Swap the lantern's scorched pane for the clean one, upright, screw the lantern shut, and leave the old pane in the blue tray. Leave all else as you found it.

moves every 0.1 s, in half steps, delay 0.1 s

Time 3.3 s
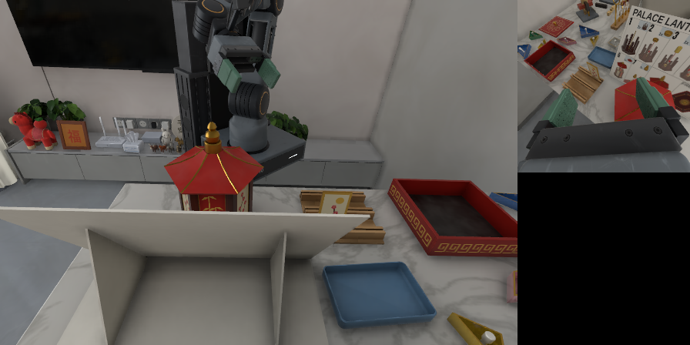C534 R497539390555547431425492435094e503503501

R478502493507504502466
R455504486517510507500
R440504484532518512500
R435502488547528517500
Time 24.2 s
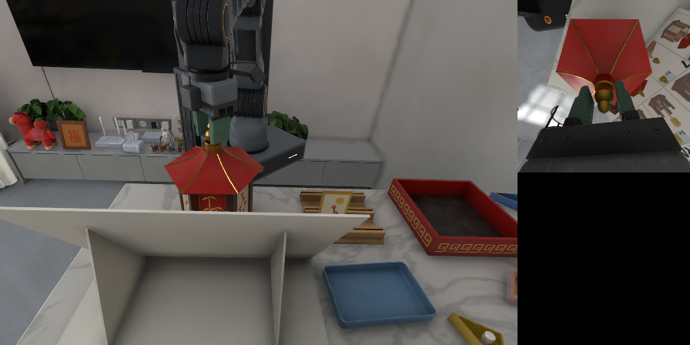C534 R476560371501600502560501420037e489501454

R500500500501616501500
R500500500501616501500
R500500500499618501500
R500500500499610501481
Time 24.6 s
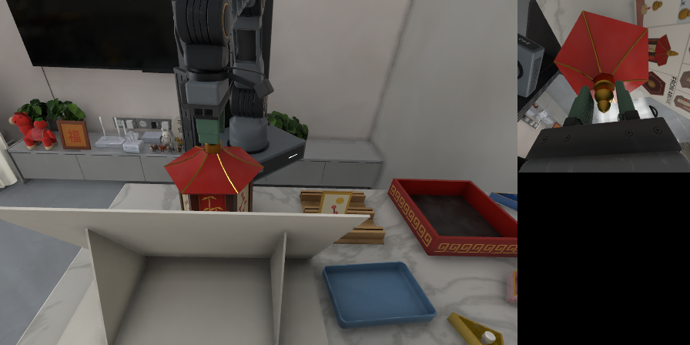C534 R476561371501600501470502405037e489501454

R500500500500570500500
R500500500500528500500
hold
hold
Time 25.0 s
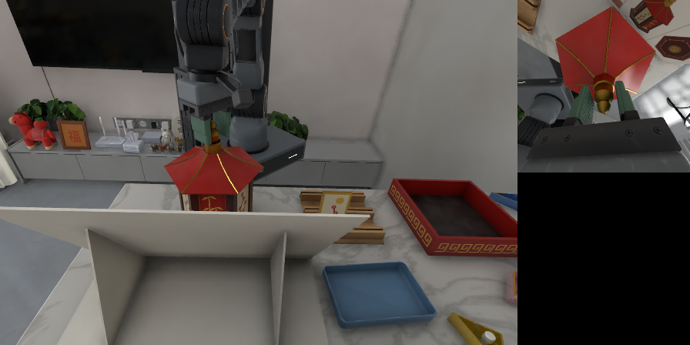C534 R476561371501600501433501425029e489501454

hold
hold
hold
R501500501500452500500
R501500501500406500500
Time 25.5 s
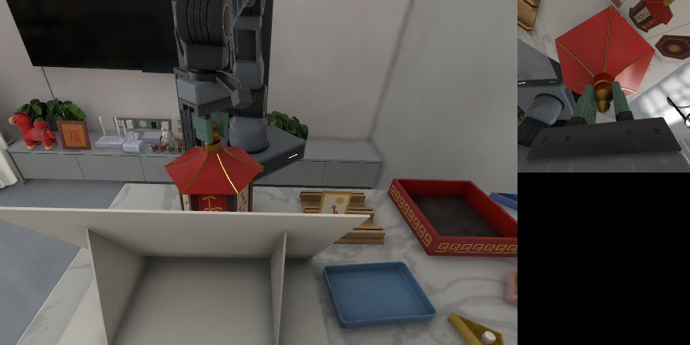C534 R476561371501600501436501424027e489501454

R501500501501384499500
R501500501501382499500
R501500501501382499500
R501500501500382500500
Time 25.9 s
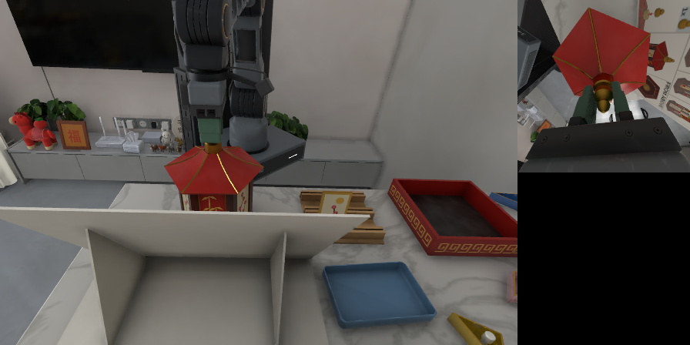C534 R476561371501600501512501401027e489501454

R501500501500382500500
R501500501501382499500
R503500503501382499500
R501500504501382499500
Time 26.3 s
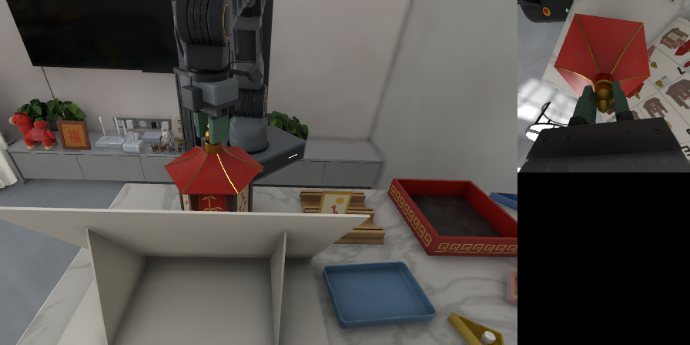C534 R476561371500600501582500442027e489501454

R501500504501380499500
R500500503501380499500
R500500503501382499500
R500500503501382499500
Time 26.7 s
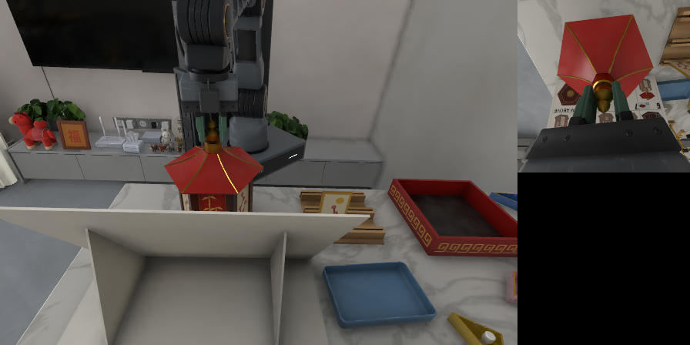C534 R476560371500600501597500523027e489501454

R500498503501382499500
R500498503501382499500
R500498503501382499500
R499498501499382499500
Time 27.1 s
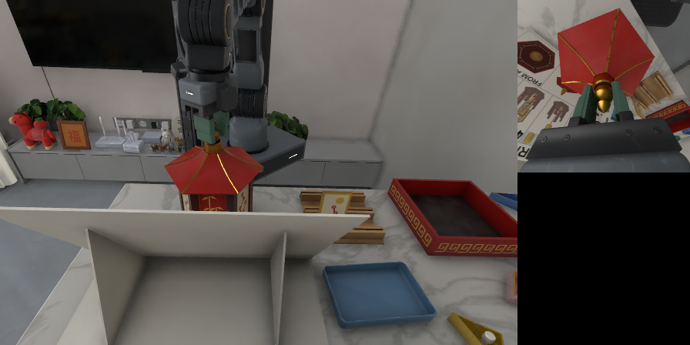C534 R477560371500600501548499588027e489501454

R499498501499382499500
R499498501500382500500
R499498501500382500500
R499498501500382500500
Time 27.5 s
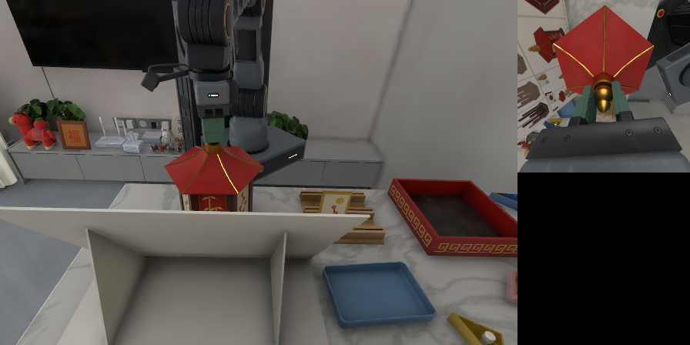C534 R477560371500600501466499594027e489501454

R499498501500382500500
R497498500500390500515
R499498499500430500510
R499498499500472500500
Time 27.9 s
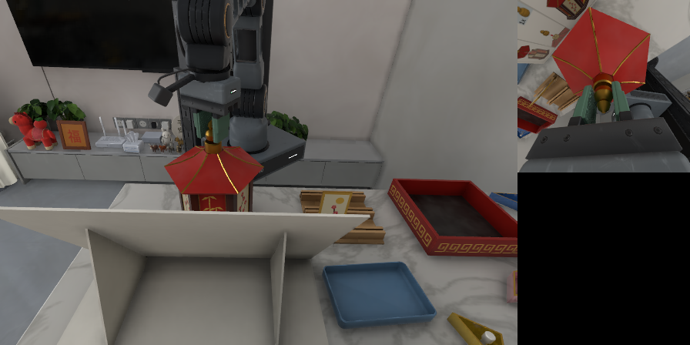C534 R476560371500600501409500541027e489501454

hold
R500502500500508500500
R501502501500548500500
R501500501500590500500
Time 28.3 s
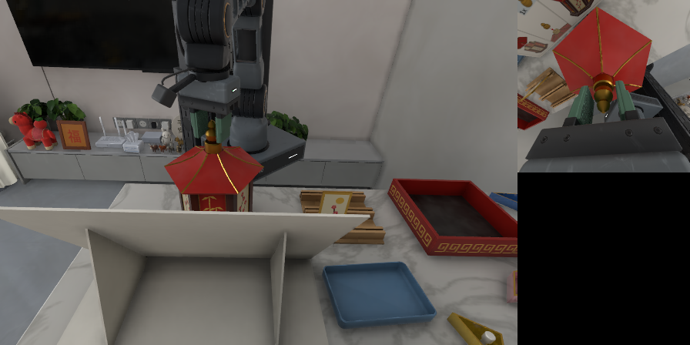C534 R476560371500600501409500541037e489501454

R500498500500612500500
R500500500500618500500
R500500500500618500500
R500500500501618501500
